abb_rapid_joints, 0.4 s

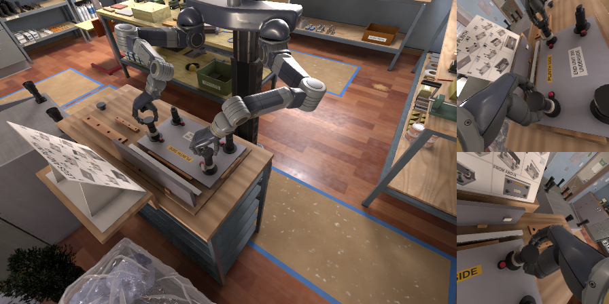R joints 29 101 -95 94 67 -100 115, 525 -173 996, 0 0 -100, 61 -79 0, 41, tips 14 18 124, 24 74 125, 6 74 125, -10 42 56, -22 42 51. L joints 42 85 -78 71 106 -72 -43, 570 159 997, 0 0 -100, -35 94 0, 41, tips 15 -18 124, 24 -75 125, 6 -74 125, -10 -42 56, -22 -42 51. Torso joints 563. Base. Camera 1001 509 1605, -57 -34 -75, -48 88 -4
T_ROB_R: MoveAbsJ [29.0,100.7,-95.5,94.2,67.2,-100.3,115.5], vmax, fine, tool0;
T_ROB_R: g_MoveTo 41.1;
T_ROB_R: Set_thumb [14.4,17.5,124.3];
T_ROB_R: Set_index [23.7,73.6,125.4];
T_ROB_R: Set_middle [6.1,73.6,125.3];
T_ROB_R: Set_ring [-10.4,42.3,56.2];
T_ROB_R: Set_little [-21.9,41.6,51.3];
T_ROB_L: MoveAbsJ [42.0,85.3,-78.3,71.0,106.3,-71.7,-43.5], vmax, fine, tool0;
T_ROB_L: g_MoveTo 41.4;
T_ROB_L: Set_thumb [14.6,-17.9,124.5];
T_ROB_L: Set_index [23.9,-74.5,125.3];
T_ROB_L: Set_middle [6.3,-74.0,124.7];
T_ROB_L: Set_ring [-10.0,-42.1,55.9];
T_ROB_L: Set_little [-22.0,-41.7,51.0];
Set_torso [563.0];
Set_base [0.0,0.0,0.0];

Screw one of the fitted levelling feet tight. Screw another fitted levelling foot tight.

T_ROB_R: MoveAbsJ [15.9,106.9,-107.9,74.3,90.3,-108.7,144.6], vmax, fine, tool0;
T_ROB_R: g_MoveTo 26.3;
T_ROB_R: Set_thumb [16.0,32.7,121.5];
T_ROB_R: Set_index [22.8,66.7,124.3];
T_ROB_R: Set_middle [6.0,66.5,123.3];
T_ROB_R: Set_ring [-10.2,42.2,56.3];
T_ROB_R: Set_little [-21.2,40.7,51.9];
T_ROB_L: MoveAbsJ [27.7,86.9,-75.7,46.1,115.0,-96.5,-85.0], vmax, fine, tool0;
T_ROB_L: g_MoveTo 26.7;
T_ROB_L: Set_thumb [14.4,-32.6,122.2];
T_ROB_L: Set_index [22.8,-65.6,123.7];
T_ROB_L: Set_middle [6.4,-67.2,123.0];
T_ROB_L: Set_ring [-10.3,-42.0,56.2];
T_ROB_L: Set_little [-21.4,-41.3,51.2];
Set_torso [561.3];
Set_base [0.1,0.0,0.0];
